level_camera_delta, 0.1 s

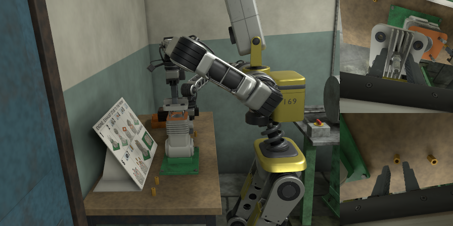R 62 549 1447, 0 100 0, 10 0 100, 25. L -3 308 1166, 1 100 -1, 10 0 99, 35. Base. Camera 616, -2 30 95, 100 8 0

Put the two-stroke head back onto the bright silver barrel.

R500500500 L501497547501500500489 B500500500
